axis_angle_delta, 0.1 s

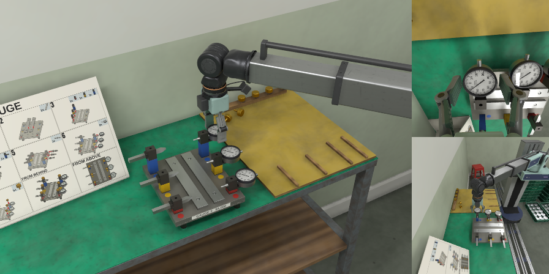R 597 -640 115, 0 0 -100, 2 100 0, 66. Base. Camera 1103 341 926, -35 -72 -60, -89 45 -3

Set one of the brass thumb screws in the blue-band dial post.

position: -0.1 0.0 1.3
base: 0.0 0.0 0.0
